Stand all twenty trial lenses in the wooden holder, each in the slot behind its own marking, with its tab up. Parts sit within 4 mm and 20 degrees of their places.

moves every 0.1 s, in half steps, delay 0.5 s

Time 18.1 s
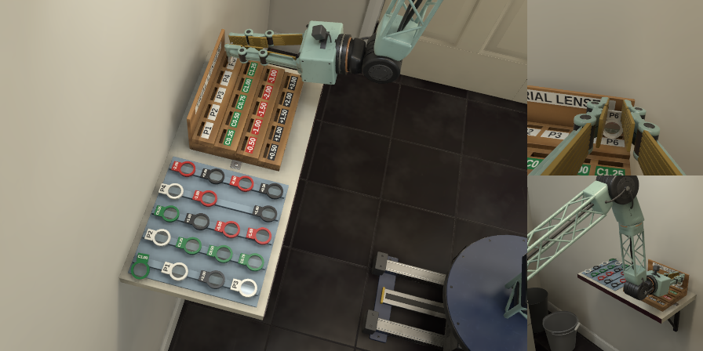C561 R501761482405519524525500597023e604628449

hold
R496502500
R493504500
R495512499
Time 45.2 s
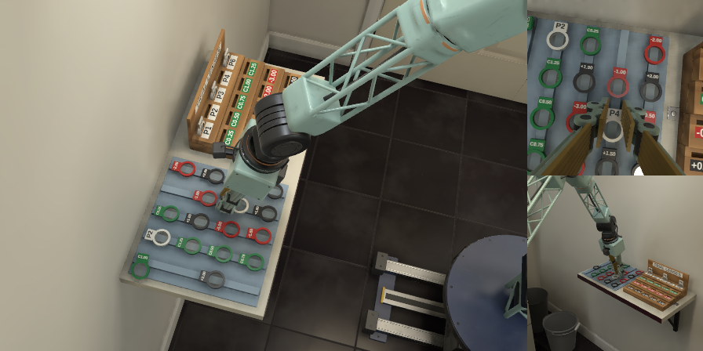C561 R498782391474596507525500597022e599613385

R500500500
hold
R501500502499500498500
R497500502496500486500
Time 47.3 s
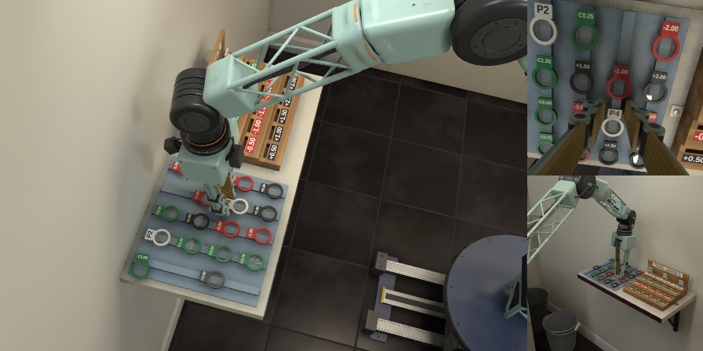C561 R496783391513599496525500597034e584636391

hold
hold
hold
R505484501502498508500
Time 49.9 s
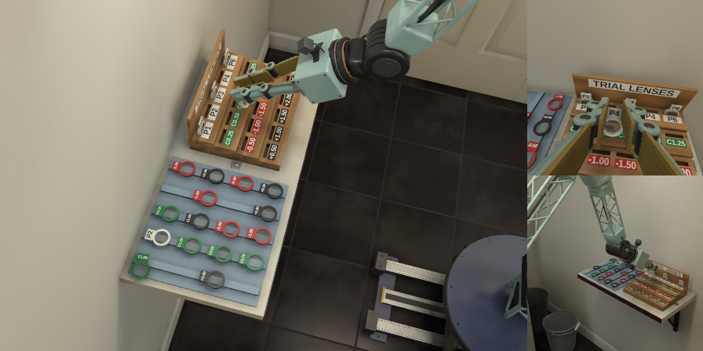C561 R505755448420557517523503597023e616598420

R477522520508500525500
R486516508505500513500
hold
hold
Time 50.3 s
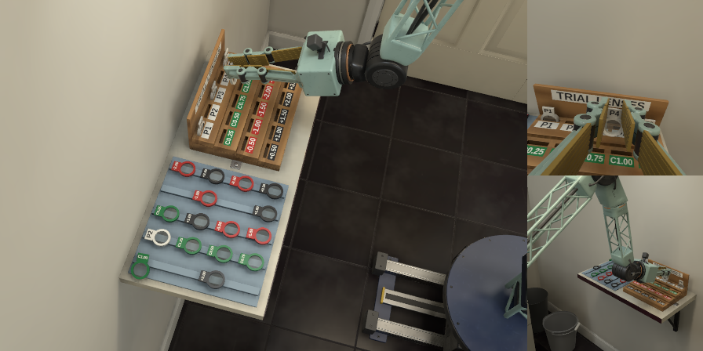C561 R501758464408533523525501597023e606616434

R499502498500502500500
hold
R498500501
hold
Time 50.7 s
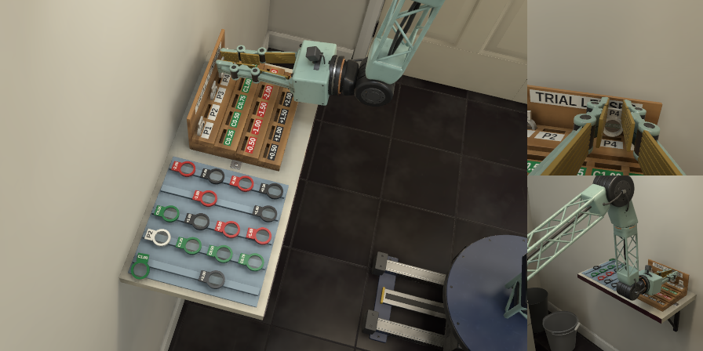C561 R496762470404514524525500597023e596634441

hold
R498508501
R496514500
R497520499
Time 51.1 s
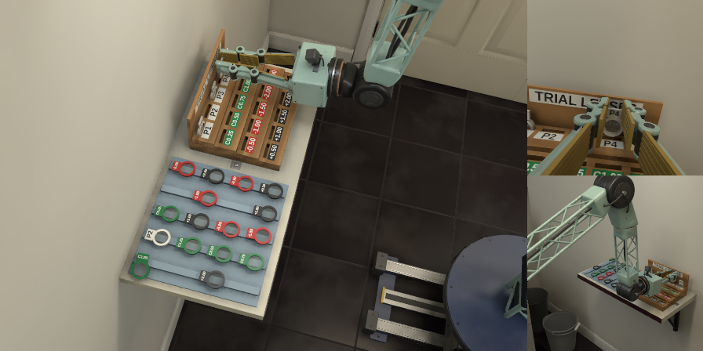C561 R496763470404514525525500597023e596635441

R500522500
R500520500
R500518500
R500512500
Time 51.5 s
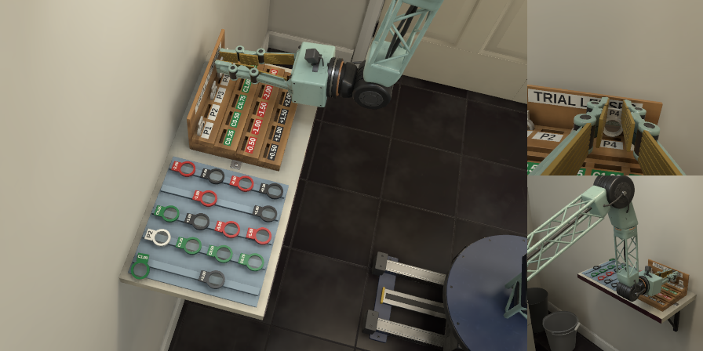C561 R496763470404514525525500597023e595635441

R500508500
hold
hold
R500502500499498498511
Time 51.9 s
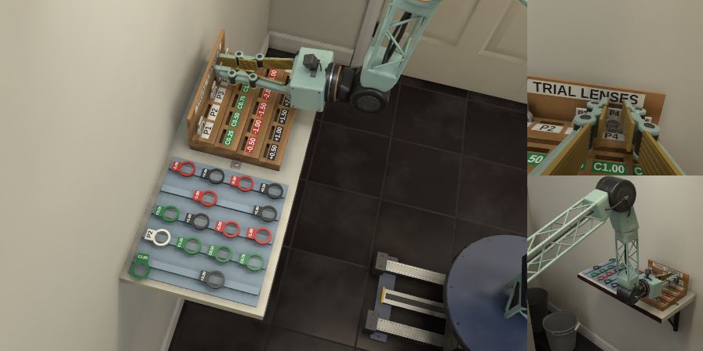C561 R495768470404514525525500597023e593639442

hold
R500502500500500500500
hold
R502498499499500498500
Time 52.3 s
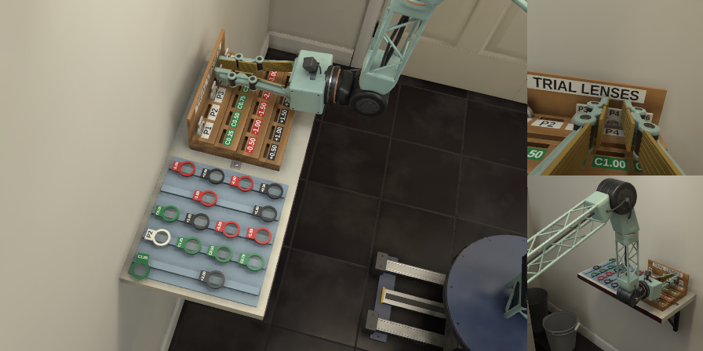C561 R495769470404513525526500597023e593641442

R518486494496500493500
R535472484494500485500
R539456463492500479500
R531450442489498474500
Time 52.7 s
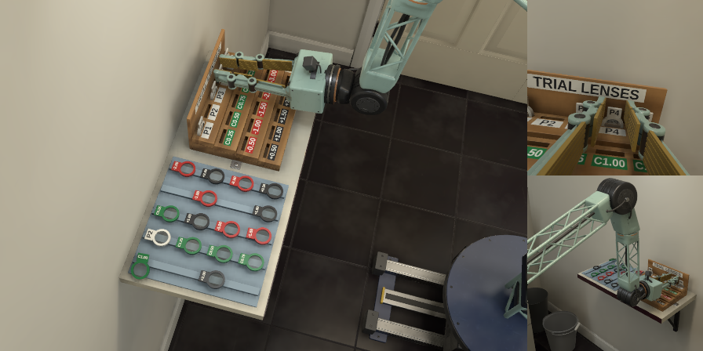C561 R495770470404514525525500597034e593641442

R512456421488494472500
R490466407487492470500
R473482398487492470500
R467486396489492469500
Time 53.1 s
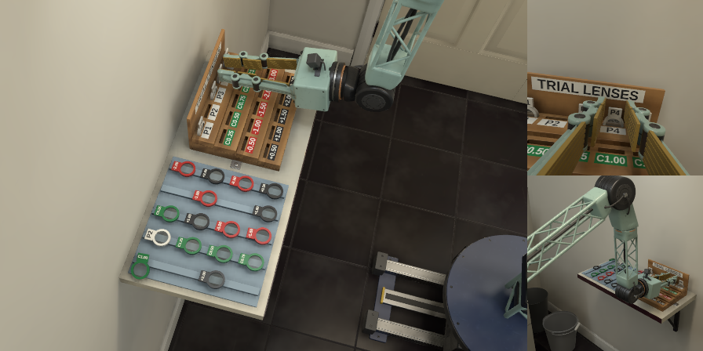C561 R499767469405519524525501597034e596634441

R465492400490492471500
R460498400490490471500
R456502401492492470500
R455504403492492470500
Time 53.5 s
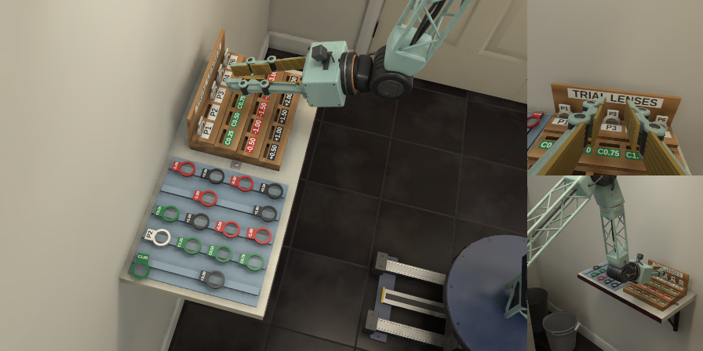C561 R502758453409537519522504597034e607612427

R454506402492494470500
R454512404494496469500
R451518404495496471500
R450520406496496473500
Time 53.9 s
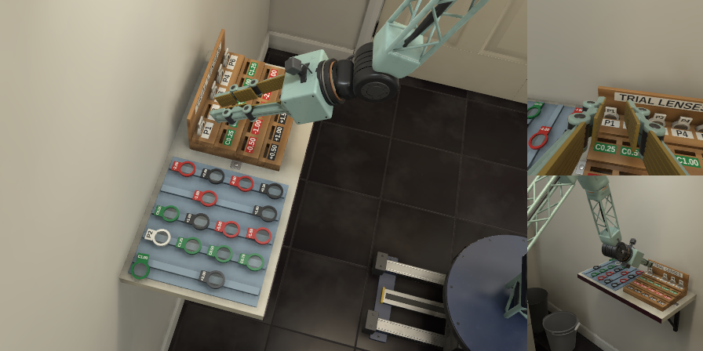C561 R494756431418556511518507598034e611601411

R449524409497498471500
R449530405497500471500
R448536403498502473500
R446540416498502473500
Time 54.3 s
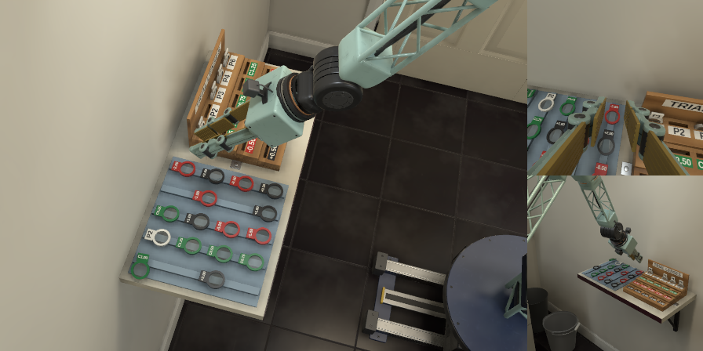C561 R484758409432574505516508598034e610600398

R445544430499504475500
R450548446499506475500
R464542466501506481500
R475536485500506488500
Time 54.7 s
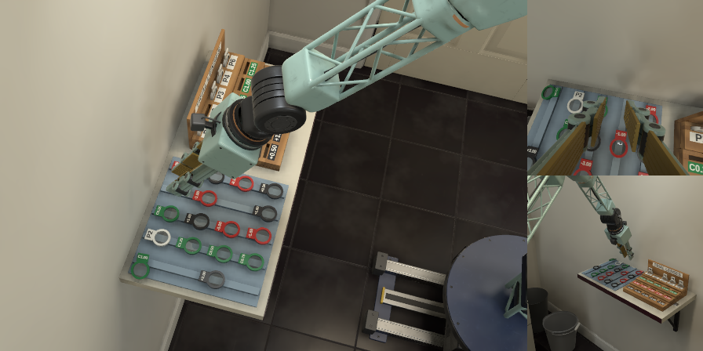C561 R473763389451587503517507598034e601610386

R487518498
R495508503
R501500502499500503500
hold
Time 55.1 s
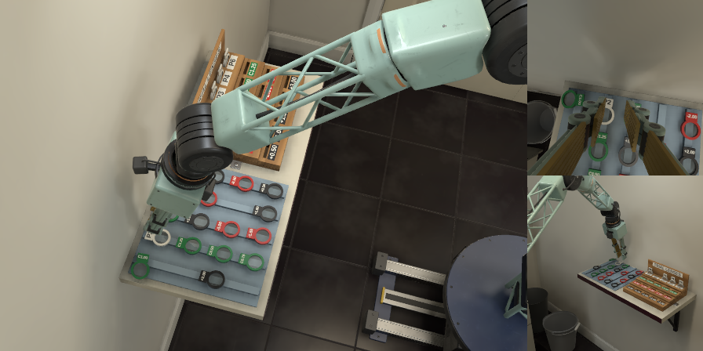C561 R461772373472596505522502598034e587631376

hold
R498512501
R495522503
R494528501499500498500
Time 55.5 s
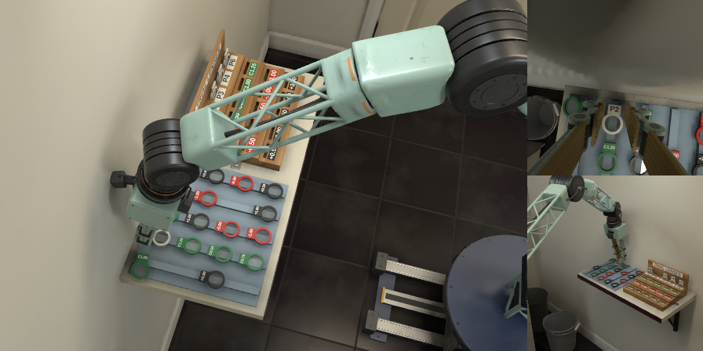C561 R458777371478597506525500597034e582642374

R496520500
R496512500
R498508501
hold
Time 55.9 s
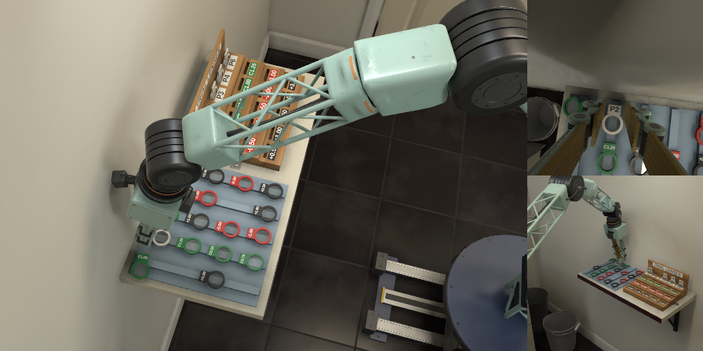C561 R458777371477597506525500597034e582642374

R500502500
hold
R500500500500500500479
hold
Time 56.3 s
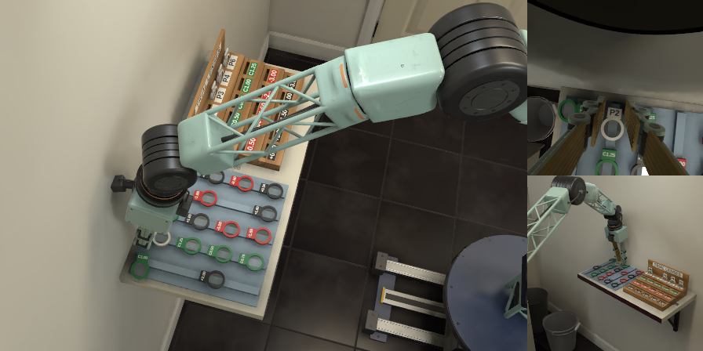C561 R457782371478597505525500597034e580646375

hold
hold
hold
hold
hold
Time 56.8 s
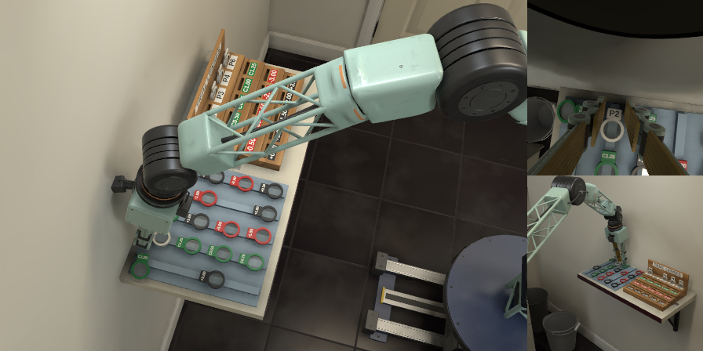C561 R457783371478597505525500597034e580646375

hold
R500484500501502502500
R501468497
R503456482500500504500
R506462466
R515476447501498502500
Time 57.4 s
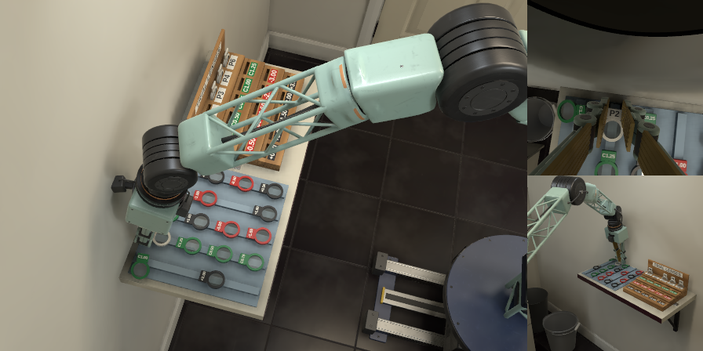C561 R457783371478597505525500597022e580646375

R523492436
R531506434499498498500
R536514442500496496500
R534528464500498496500
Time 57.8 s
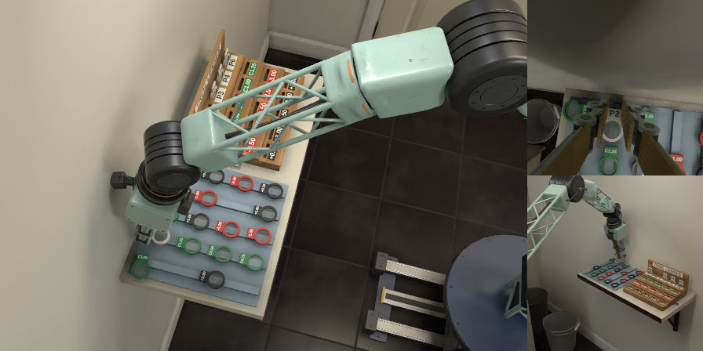C561 R457777370476597505526501597022e582641374

R530538487500502496500
R520534502
R508524507498502497500
R503512505
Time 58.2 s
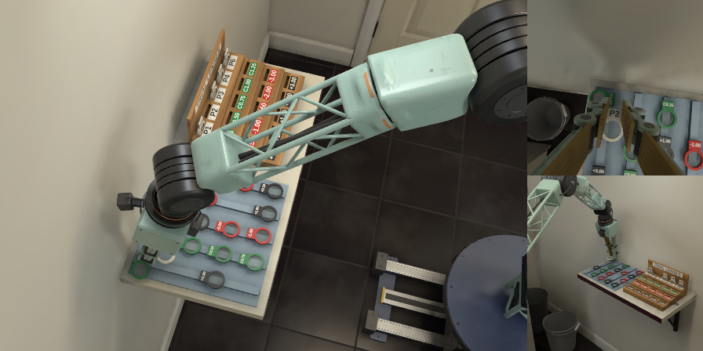C561 R462774357475597506524501597022e586636366

hold
R500500500
hold
R500500500500500500511
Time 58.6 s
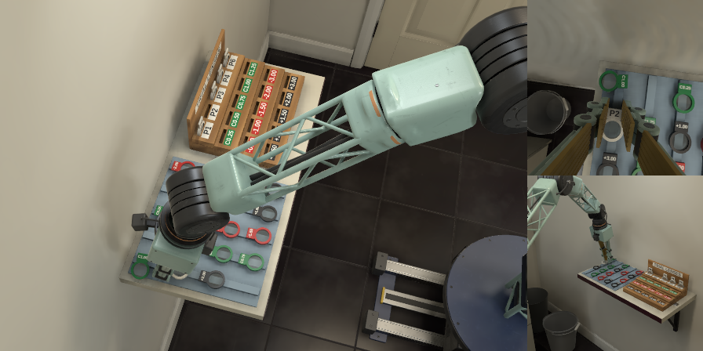C561 R468781353477597506524500597022e586636363

R500500500
hold
hold
R500500500499500498500
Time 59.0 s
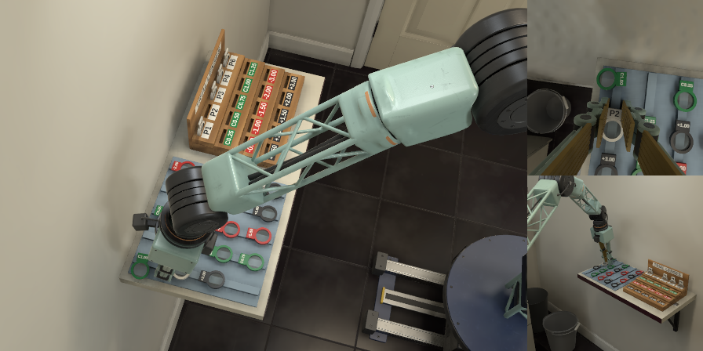C561 R468783353478597506525500597022e585637364

R498500501496500486500
R495500503494500474500
R492502502490500467500
R496502500491500468500
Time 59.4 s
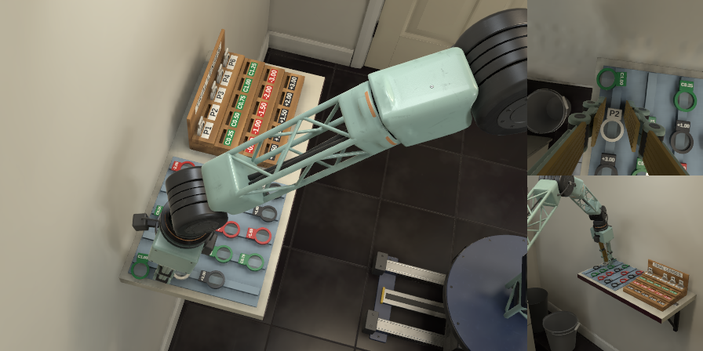C561 R468783353478597506525500597034e585637364

R498502501494500478500
hold
hold
hold
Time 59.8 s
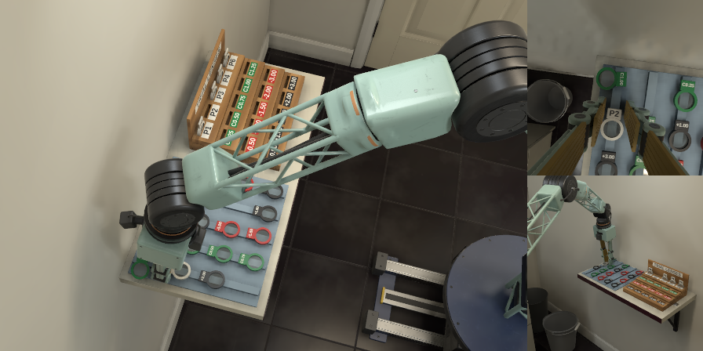C561 R468782354491600503525499597034e582644365

hold
R500500500498502501500
R502500499500502500479
R500500500
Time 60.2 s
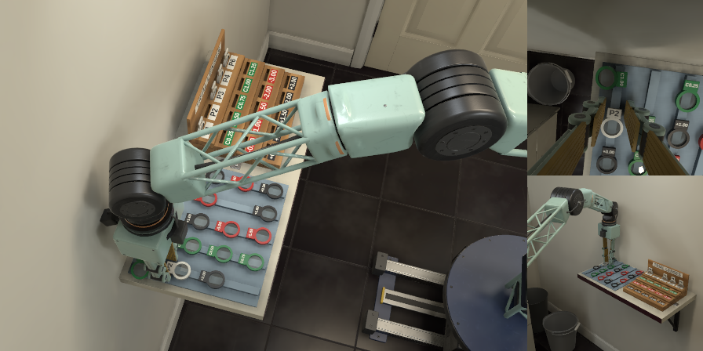C561 R467782354504600500525500597034e575660368

R499502498500500500500
hold
hold
hold
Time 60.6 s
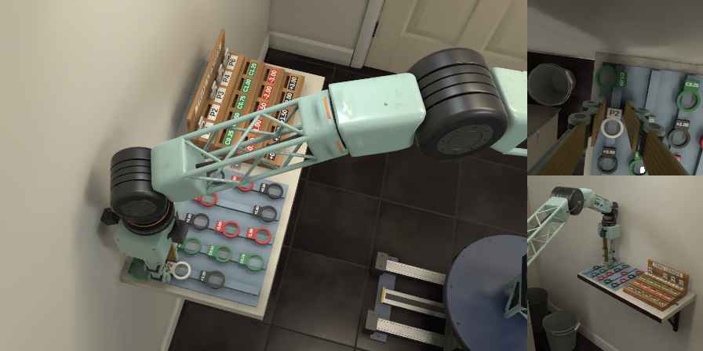C561 R467782354503600499526500597034e575660368

hold
hold
R504484507499498510500
R510466517498496520500
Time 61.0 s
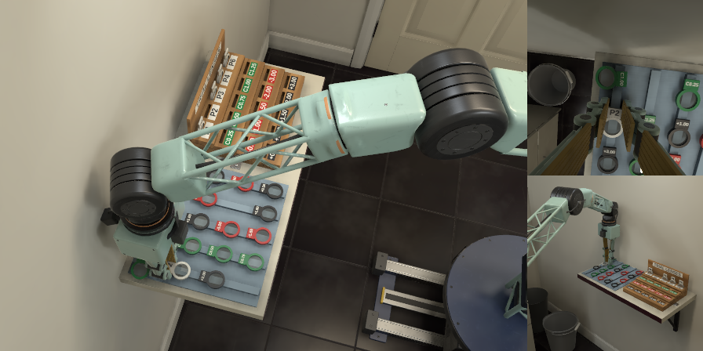C561 R467782354503600499526500597023e575660368

R520452530496498525500
R523454540497498527500
R528458548499498526500
R531458558500498528500
R535460568502500531500
R540462576503502533500
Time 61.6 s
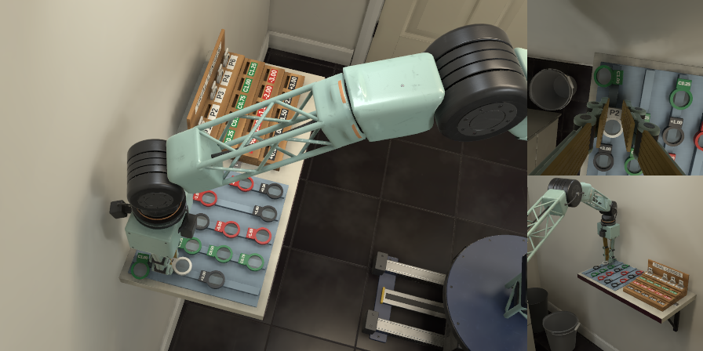C561 R469778356494600498524503597023e579649369

R541464578503502533500
R538470582506502534500
R537472583506502534500
R534476582508504534500
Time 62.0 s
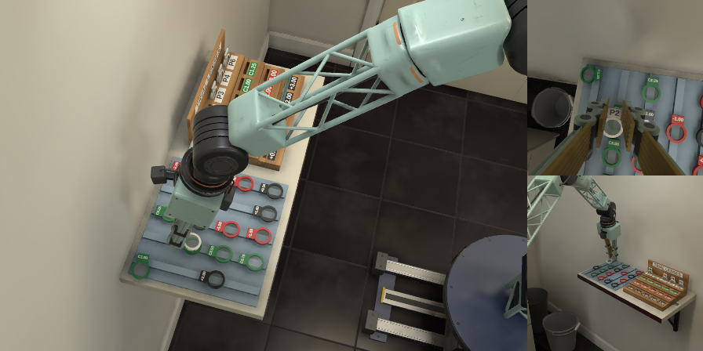C561 R475769368472596497521510597023e593622376

R532478588508504534500
R531482600510504533500
R530486591510504533500
R525490587511508535500
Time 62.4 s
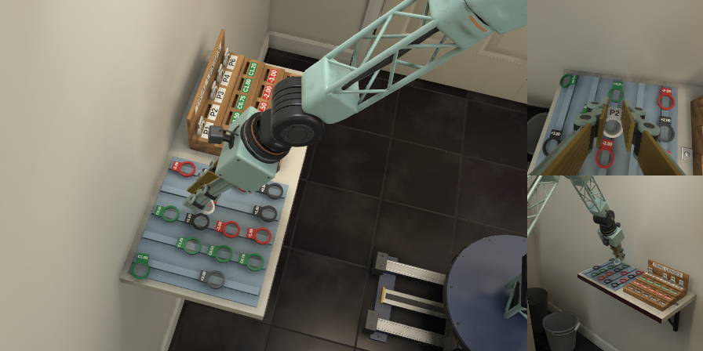C561 R484762385446584499519513597023e606604385

R523492591514510536500
R516496590515508538500
R511502591517510537500
R501510592517510537500
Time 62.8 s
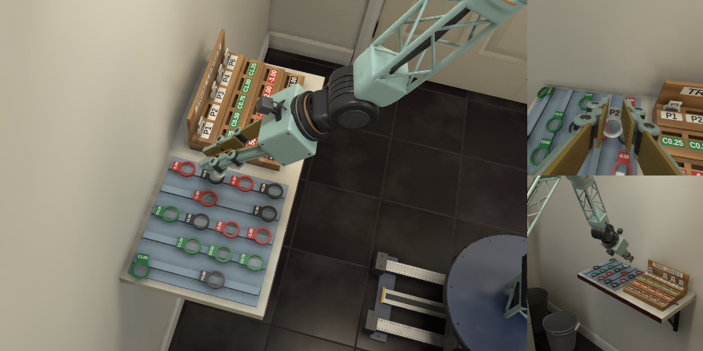C561 R491757404426568505518513598023e612598394

R491516588517510537500
R477528576515508538500
R468534556515506538500
R467536535515504533500
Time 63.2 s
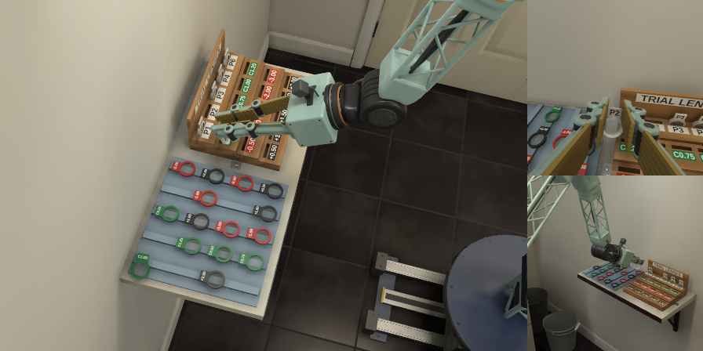C561 R496755424412546514520508598023e609603404

R472528519512504525500
R481520507506502515500
hold
hold
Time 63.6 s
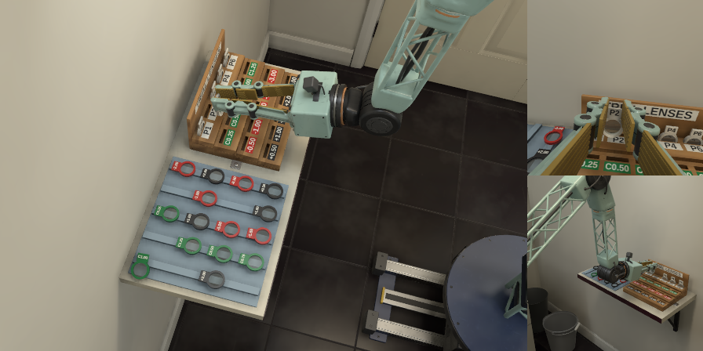C561 R494758441405521522523503597023e597621416

hold
hold
hold
R497508499
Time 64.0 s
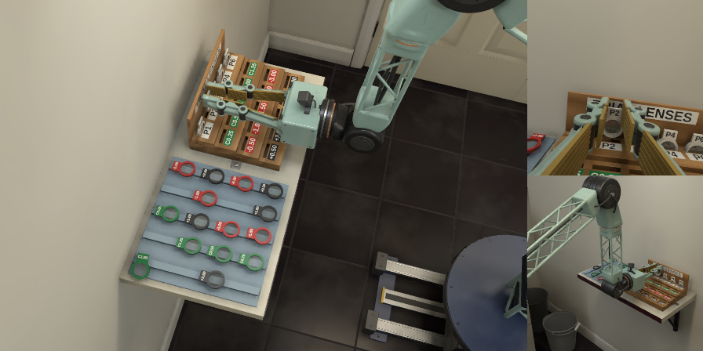C561 R489763445403505525525500597023e586641421

R496514500
R496518500499500498500
R498518501498500497500
R500520500498500492500
R500522500499500491500
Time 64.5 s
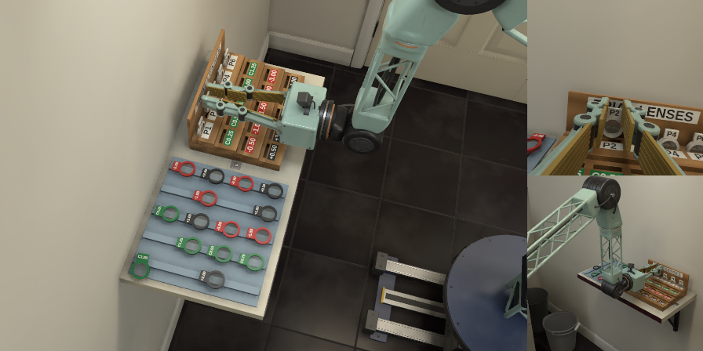C561 R489763445403505525525500597023e585642420

R502514499499500494500
hold
hold
R502502499499500498511
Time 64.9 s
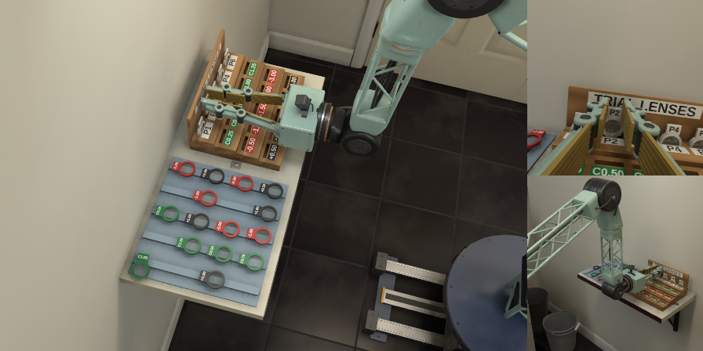C561 R489767445403506525525500597023e584644421

hold
hold
hold
hold
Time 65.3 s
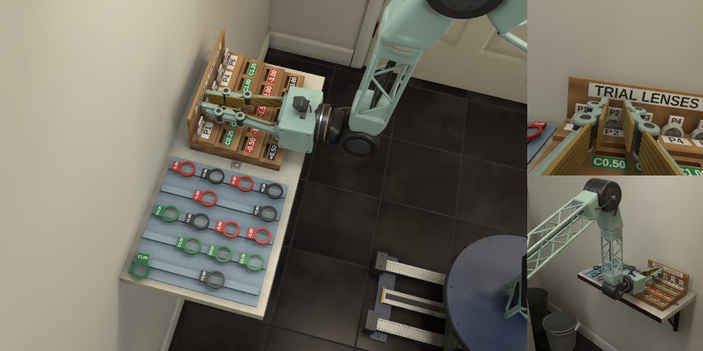C561 R488770445404510525525500597023e584644421

hold
R503498501
R514488496497500490500
R525474488492500482500
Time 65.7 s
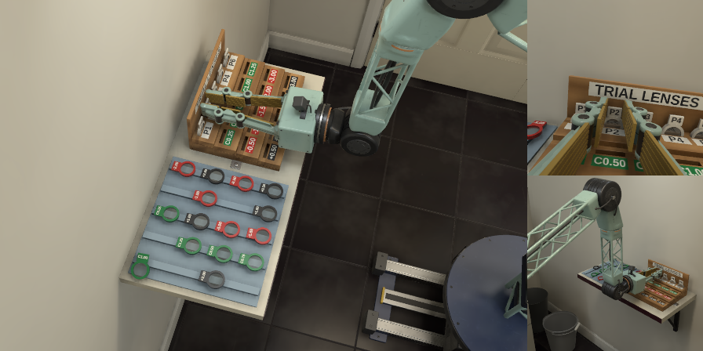C561 R489770445404510525525500597033e584644421

R525462467488496475500
R515462450485494470500
R501466434483494466500
R487476422483492463500
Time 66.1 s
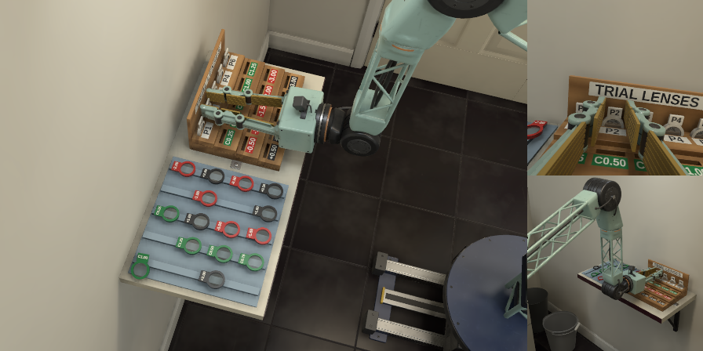C561 R489770445404511525525500597034e584644421

R475488417485492462500
R472494417485492462500
R470500416487492461500
R467504420490492462500
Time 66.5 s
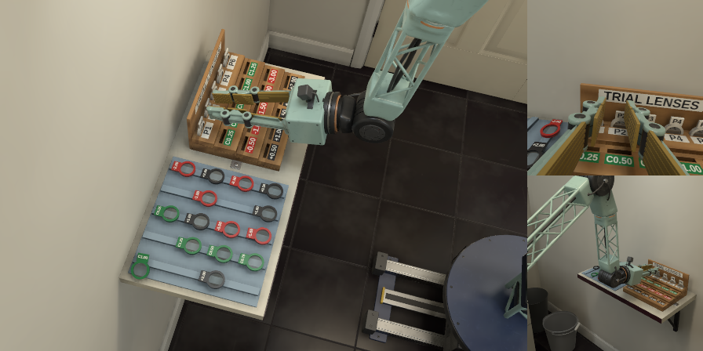C561 R493763439406527521523504597034e594624416

R464510419490492462500
R464514422491494461500
R462520423493496460500
R457524423494496462500
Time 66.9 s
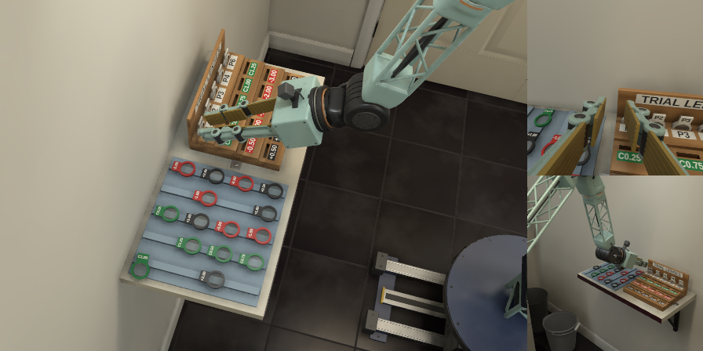C561 R489760421415552512520510597034e605607404

R453532428497498463500
R452540429499500463500
R450544446500504465500
R453544474502506468500
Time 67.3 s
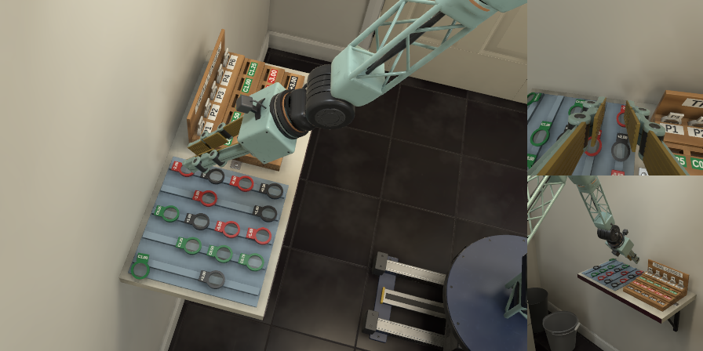C561 R481762404432573505519511598034e607604395

R464538493501506474500
R473530504501508481500
R485516511502506492500
R494508506
